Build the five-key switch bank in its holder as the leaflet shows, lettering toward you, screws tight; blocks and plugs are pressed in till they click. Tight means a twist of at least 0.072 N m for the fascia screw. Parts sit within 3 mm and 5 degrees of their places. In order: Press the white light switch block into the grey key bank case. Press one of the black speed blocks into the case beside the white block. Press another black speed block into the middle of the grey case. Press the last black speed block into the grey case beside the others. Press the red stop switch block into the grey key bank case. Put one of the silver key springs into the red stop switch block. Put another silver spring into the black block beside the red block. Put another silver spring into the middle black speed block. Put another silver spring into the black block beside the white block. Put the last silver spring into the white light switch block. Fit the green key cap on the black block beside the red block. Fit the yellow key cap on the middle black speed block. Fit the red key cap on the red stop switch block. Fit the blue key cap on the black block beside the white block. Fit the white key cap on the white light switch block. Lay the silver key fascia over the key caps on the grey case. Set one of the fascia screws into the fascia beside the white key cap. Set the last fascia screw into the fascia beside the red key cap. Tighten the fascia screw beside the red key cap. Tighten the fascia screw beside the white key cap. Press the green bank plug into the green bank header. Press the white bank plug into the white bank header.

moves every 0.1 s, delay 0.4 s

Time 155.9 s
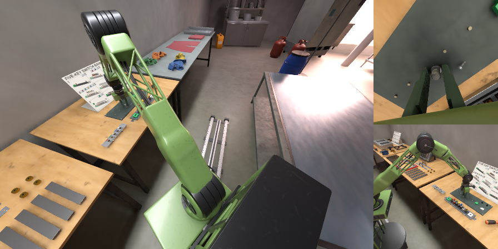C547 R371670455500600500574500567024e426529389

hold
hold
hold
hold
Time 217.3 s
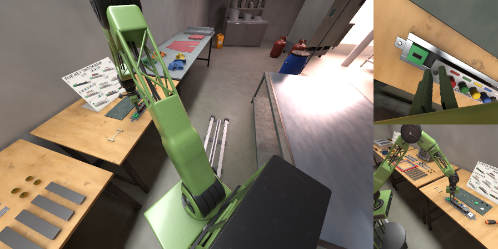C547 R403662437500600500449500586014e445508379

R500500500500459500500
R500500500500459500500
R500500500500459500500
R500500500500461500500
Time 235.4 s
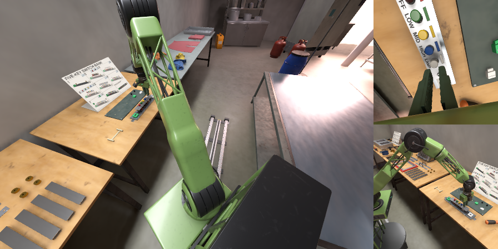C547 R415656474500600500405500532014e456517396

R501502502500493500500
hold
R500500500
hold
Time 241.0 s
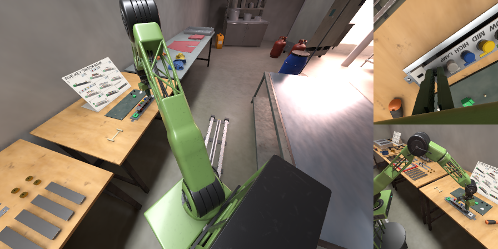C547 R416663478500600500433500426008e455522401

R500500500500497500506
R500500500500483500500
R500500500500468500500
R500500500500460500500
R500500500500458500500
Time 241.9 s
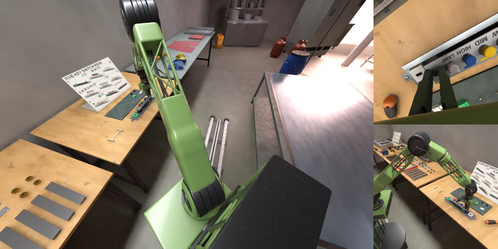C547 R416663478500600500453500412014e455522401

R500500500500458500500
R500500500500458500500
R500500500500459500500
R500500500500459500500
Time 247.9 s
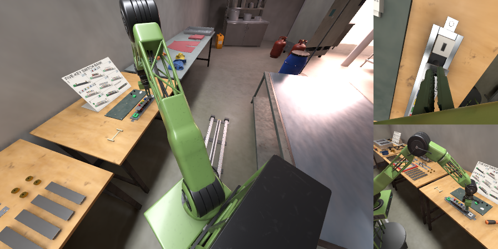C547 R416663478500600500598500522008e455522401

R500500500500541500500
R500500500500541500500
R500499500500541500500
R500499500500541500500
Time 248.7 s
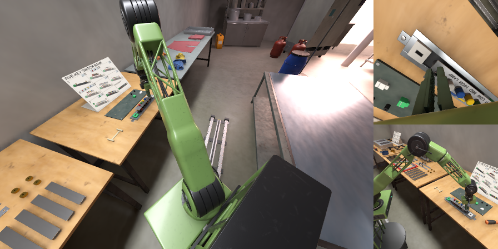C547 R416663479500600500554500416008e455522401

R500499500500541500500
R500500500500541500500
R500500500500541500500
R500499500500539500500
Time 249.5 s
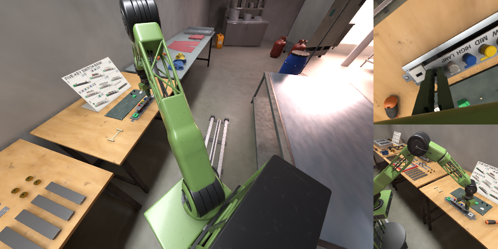C547 R416663478500600500439500421008e455522401

R500500500500482500506
R500500500500466500500
R500500500500459500500
R500500500500458500500
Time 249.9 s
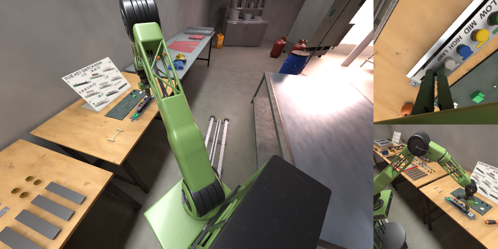C547 R416663478500600500423500437008e455522401

R500500500500459500500
R500500500500459500500
R500500500500459500500
R500500500500459500500
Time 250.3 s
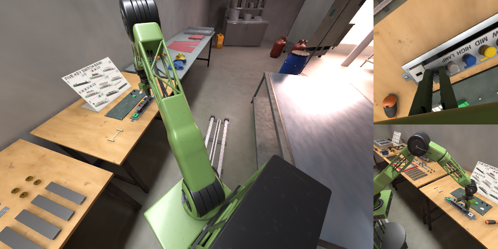C547 R416663478500600500461500408014e455522401

R500500500500459500500
R500499500500458500500
R500500500500458500500
R500500500500459500500
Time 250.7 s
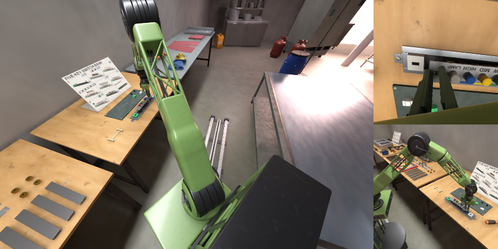C547 R416663478500600500513500401014e455522401

R500500500500459500500
R501500500501459500500
R501500500501459500500
R500500500500459500500
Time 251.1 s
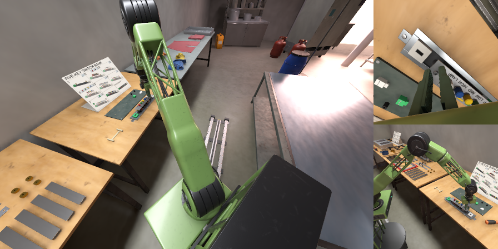C547 R416662479500600500568500427014e455522401

R499500500500458499500
R500500500500458499500
R500500500500459500500
R500500501500459500500
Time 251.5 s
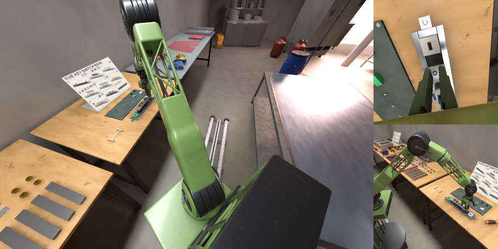C547 R416662478500600501598500479014e455522401

R500500500500459500500
R500500500500459500500
R500500500500459500500
R500500500500459500500
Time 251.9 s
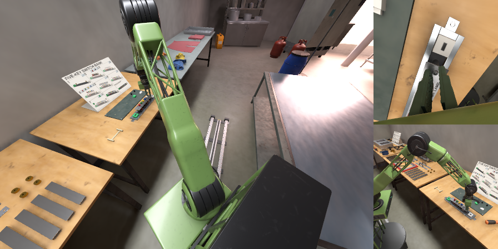C547 R416662478500600500592500539014e455522401

R500500500500459500500
R500500500500458500500
R500500500500458500500
R500500500500459500500
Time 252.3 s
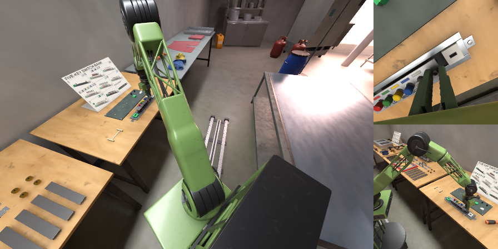C547 R416662479500600500553500585014e455522401

R500500500501459500500
R500500500501459500500
R500499500500459499500
R500500500500459499500
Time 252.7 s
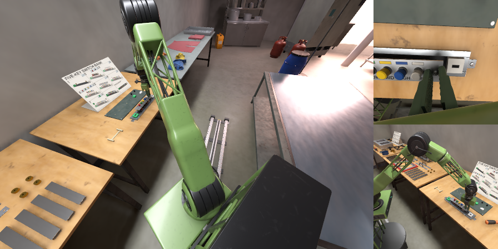C547 R416663479500600500494500600014e455522401

R500501500500458500500
R501500500500458500500
R500500500500459500500
R499500500500459500500
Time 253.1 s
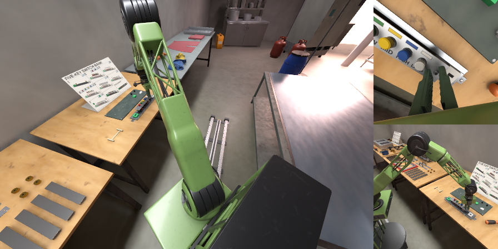C547 R416662479500600500438500578014e455522401

R500500500500459500500
R500500500500462500500
R500500500500476500500
R500500500500491500500
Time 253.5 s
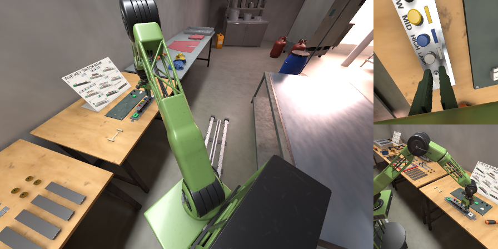C547 R416663479500600500404500528014e455522401

hold
hold
R500499500500517500493
R500500500500534500500
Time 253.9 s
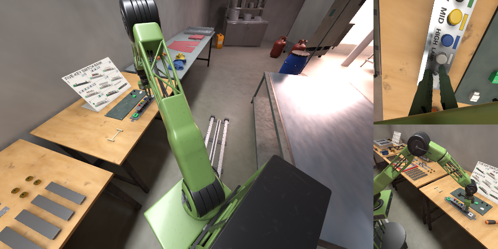C547 R416662479500600500403500477014e455522401

R500500500500541500500
R500500500500542500500
R500500500500542500500
R500500500500541500497
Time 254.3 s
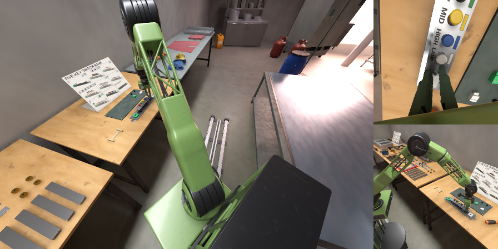C547 R416662478500600500401500485012e455522401

R500500500500541500500
R500500500500541500500
R500500500500541500500
R500500500500541500500
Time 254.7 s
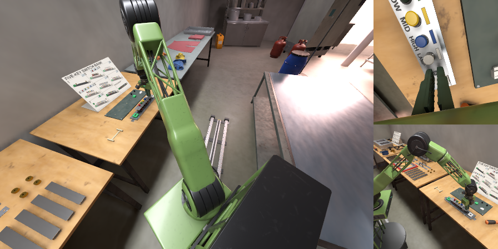C547 R416662479500600500411500545008e455522401

R500500500500542500500
R500500500500542500500
R500500500500541501500
R500500500500541501500
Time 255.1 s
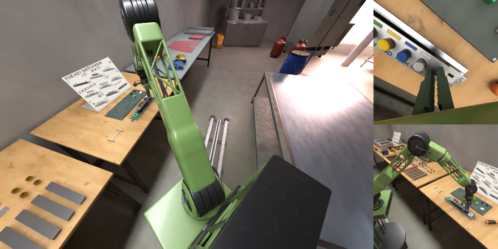C547 R416662479500600500452500588008e455522401

R500500500500541500500
R499500500500541500500
R499500500500541500500
R500500500500542500500
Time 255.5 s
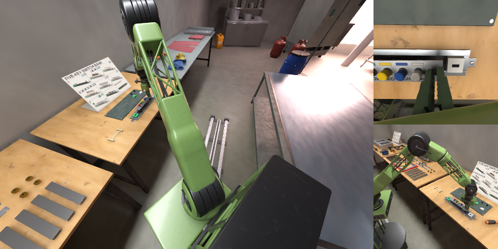C547 R416662479500600500512500599008e455522401

R500500500500542500500
R500500500500541500500
R500500500500541500500
R500500500500541501500
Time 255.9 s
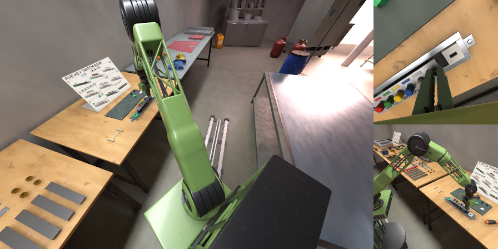C547 R416662479500600500567500574008e455522401

R500500500500541501500
R500500500500541500500
R500500500500542500500
R500500500500542500500
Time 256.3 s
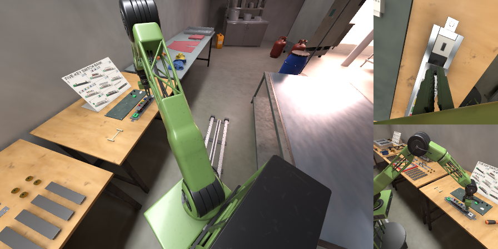C547 R416663479500600500598500522008e455522401

R500500500500541500500
R500500500500541500500
R500499500500541501500
R500499500500541501500
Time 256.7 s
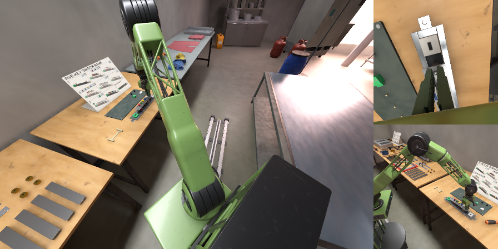C547 R416663478500600500589500455008e455522401

R500500500500541500500
R500500500500542500500
R500499500500542500500
R500499500500541500500
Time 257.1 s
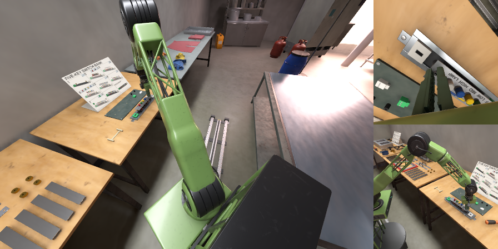C547 R416663478500600500554500416008e455522401

R500500500500541500500
R500500500500541500500
R500500500500541500500
R500499500500539500500
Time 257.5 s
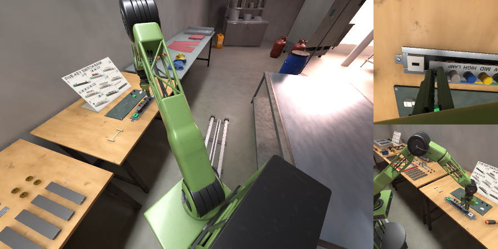C547 R416662479500600500495500400008e455522401

R500499500500525500500
hold
hold
hold
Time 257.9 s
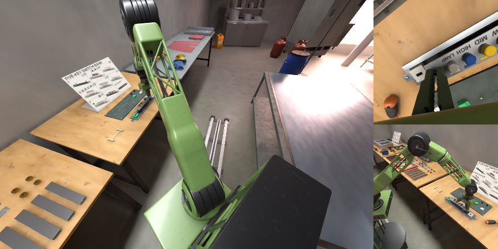C547 R416663479500600500439500421008e455522401

R500500500500483500506
R500500500500466500500
R500500500500459500500
R500500500500458500500
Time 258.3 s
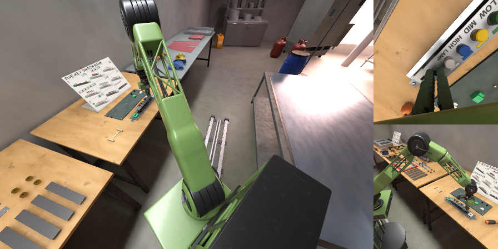C547 R416662479500600500423500436008e455522401

R500500500500458500500
R500500500500459500500
R500500500500459500500
R500499500500459500500
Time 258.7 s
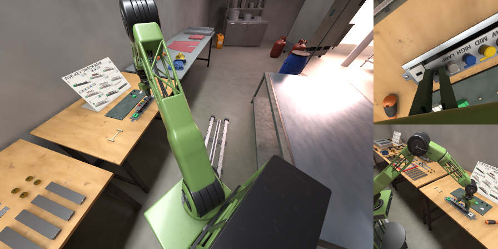C547 R416662479500600500453500412014e455522401

R500500500500458500500
R500500500500458500500
R500500500500459500500
R500500500500459500500
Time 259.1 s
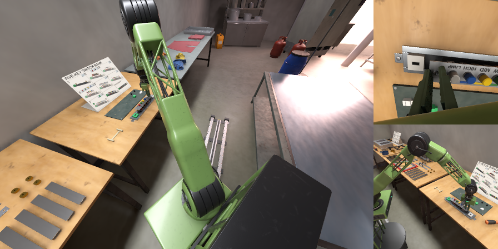C547 R416662479500600500521500402014e455522401

R500500500500459500500
R500500500500459500500
R500500500500459500500
R500501500500458500500
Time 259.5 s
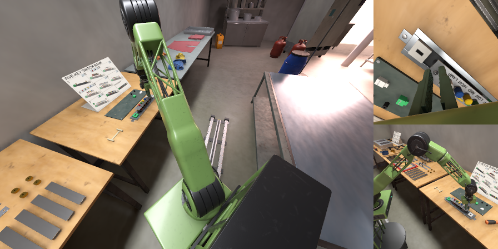C547 R416662479500600500573500432014e455522401

R500500500500458500500
R500499500500459500500
R500500500500459500500
R500500500500459500500
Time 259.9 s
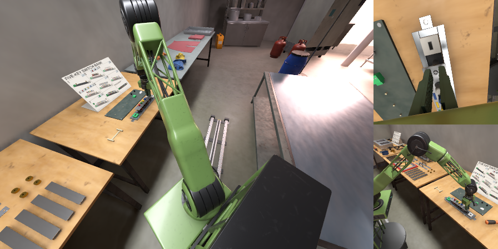C547 R416662479500600500598500479014e455522401

R500500500501459500500
R500500500501458500500
R500500500500458499500
R500500501500459499500
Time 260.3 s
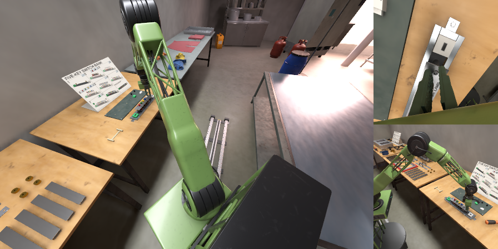C547 R416662479499600500589501546014e455522401

R500500500500459500500
R500500500500459500500
R500500500500459500500
R500500500500459500500
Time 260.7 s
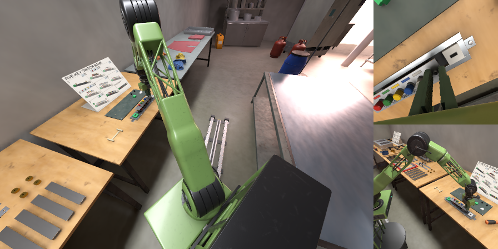C547 R416662479500600500552500585014e455522401

R501500500500459500500
R500500500500458500500
R500500500500458500500
R500500500501459500500
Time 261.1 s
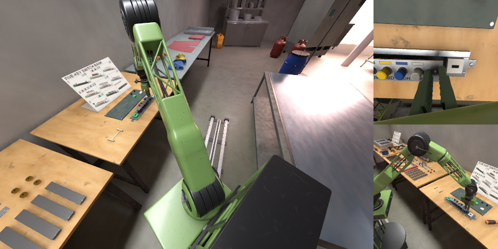C547 R416662479500600500494500600014e455522401

R500500500500459500500
R500499500500459500500
R500500500500459500500
R500501499500458500500
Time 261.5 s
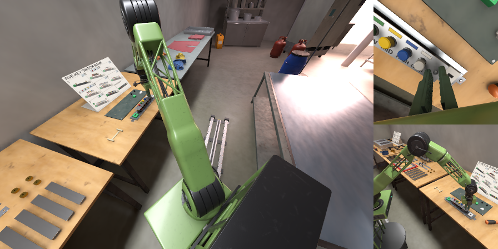C547 R416662479500600500437500578014e455522401

R500500500500458500500
R500500500501462500500
R500500500501476500500
R500500500500491500500
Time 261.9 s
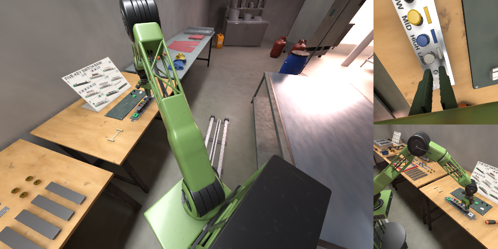C547 R416662479500600500402500520014e455522401

hold
hold
R500500500500517500493
R500500500500534500500
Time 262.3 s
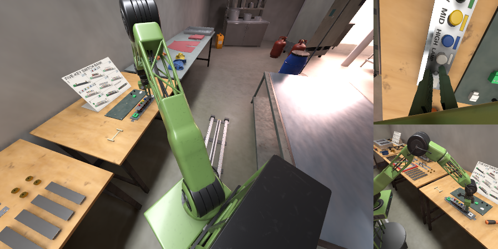C547 R416662479500600500403500475014e455522401

R500500500500541500500
R500500500500542500500
R500500500500542500500
R500500500500542500500
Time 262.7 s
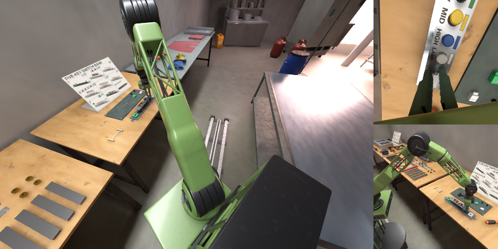C547 R416662479500600500401500484013e455522401

R499500500500541500500
R499500500500541500500
R500500500500541500500
R500500500500542501500
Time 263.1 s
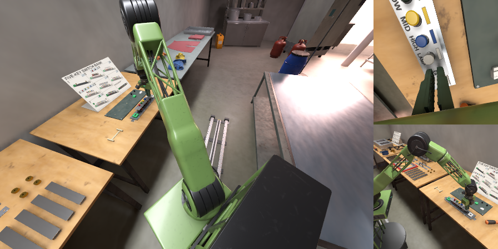C547 R416662479500600500414500551008e455522401

R500500500500542501500
R500500500500541500500
R500500500500541500500
R500500500500541500500
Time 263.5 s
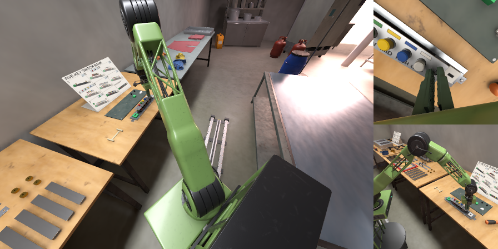C547 R416662479500600500459500591008e455522401

R500500500500542500500
R500500500500542500500
R500500500500541501500
R500500500500541501500
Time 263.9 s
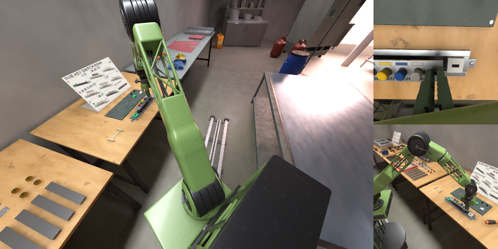C547 R416662479500600501512499599008e455522401

R500500500499541500500
R500500500499541500500
R500500500500542500500
R500500500500542500500
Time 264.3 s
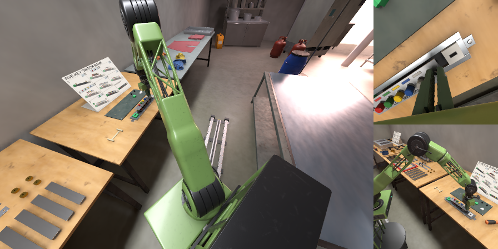C547 R416663479500600501567500574008e455522401

R500500500500541500500
R500500500500541500500
R500500500500541500500
R500500500500542500500
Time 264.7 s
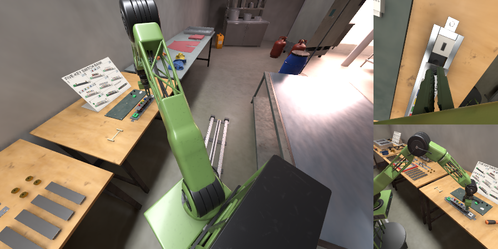C547 R416663479500600500599500514008e455522401

R500500500500542500500
R500500500500541500500
R500500500500541500500
R500501500500541500500
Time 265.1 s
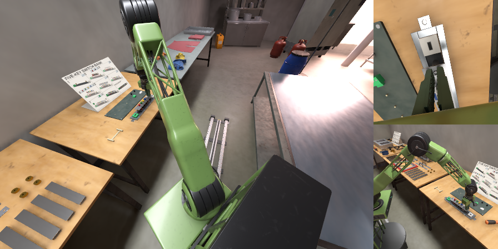C547 R416663479500600500592500462008e455522401

R500501500500542500500
R500501500500542500500
R500501500500541500500
R500501500500541500500
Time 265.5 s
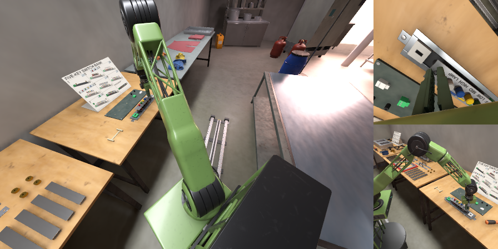C547 R416663479500600500553500415008e455522401

R500501500500541500500
R500501500500541500500
R500501500500542500500
R500501500500539500500
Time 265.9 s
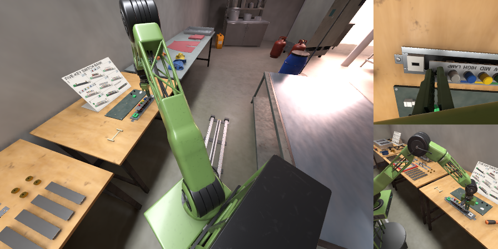C547 R416663479500600500495500400008e455522401

R500501500500524500500
R500501500500509500500
hold
hold
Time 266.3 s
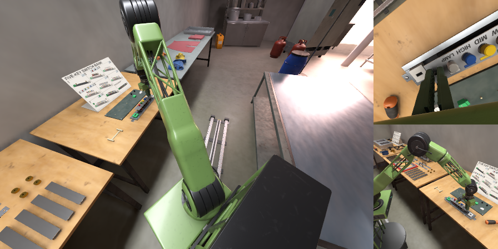C547 R416663479500600500438500422008e455522401

R500501500500482500506
R500501500500465500500
R500501500500458500500
R500500500500458500500
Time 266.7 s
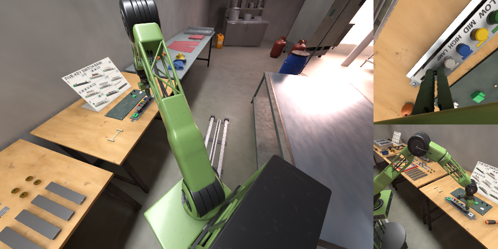C547 R416663479500600500422500437008e455522401

R500500500500458500500
R500500500500458500500
R500500500500459500500
R500500500500459500500
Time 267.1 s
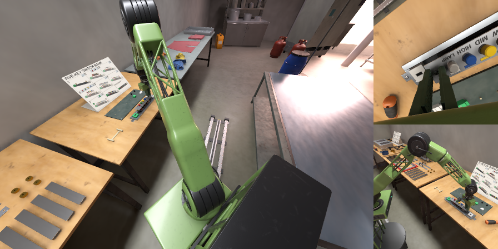C547 R416663479500600500459500409014e455522401

R500500500500459500500
R500500500500459500500
R500500500500459500500
R500500500500458500500
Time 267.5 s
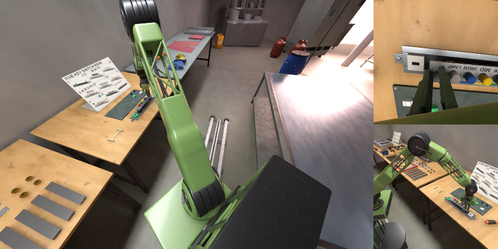C547 R416663479500600500512500401014e455522401

R500500500500458500500
R500500500500459500500
R500500500500459500500
R500500500500459500500
